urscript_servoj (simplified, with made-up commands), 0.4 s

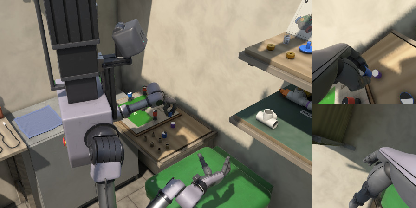R joints -12 26 134 56 -27 82, 479 -197 371, 36 91 21, 93 -32 -19, 96, tips 15 -12 123, 26 105 124, 5 106 125, -16 106 122, -40 102 103. L joints 9 27 97 13 -71 23, 528 460 131, 0 1 -100, -94 -34 0, 20, tips 15 -31 124, 22 -66 125, 5 -65 125, -12 -43 56, -28 -40 51. Torso joints 589. Base. Camera -83 -1152 1385, 26 78 -57, 95 -31 0
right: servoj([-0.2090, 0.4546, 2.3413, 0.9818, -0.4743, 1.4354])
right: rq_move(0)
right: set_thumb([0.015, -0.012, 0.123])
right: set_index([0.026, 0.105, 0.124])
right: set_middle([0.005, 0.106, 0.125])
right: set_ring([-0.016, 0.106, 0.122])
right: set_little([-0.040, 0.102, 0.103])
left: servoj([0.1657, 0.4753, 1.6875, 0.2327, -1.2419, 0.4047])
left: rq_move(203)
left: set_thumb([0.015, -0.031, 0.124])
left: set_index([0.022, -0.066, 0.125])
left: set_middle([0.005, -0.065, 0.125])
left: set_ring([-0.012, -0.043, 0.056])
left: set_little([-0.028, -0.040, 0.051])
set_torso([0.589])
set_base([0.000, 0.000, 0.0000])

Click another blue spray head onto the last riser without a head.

right: servoj([-0.2087, 0.4502, 2.3413, 0.9793, -0.4756, 1.4350])
left: servoj([-0.0310, 0.8689, 1.7639, 0.8637, -1.0216, 0.0173])
left: rq_move(242)
left: set_thumb([0.023, -0.078, 0.096])
left: set_index([0.020, -0.038, 0.113])
left: set_middle([0.005, -0.039, 0.111])
left: set_ring([-0.012, -0.042, 0.056])
left: set_little([-0.027, -0.039, 0.052])
set_base([0.000, 0.000, 0.0001])
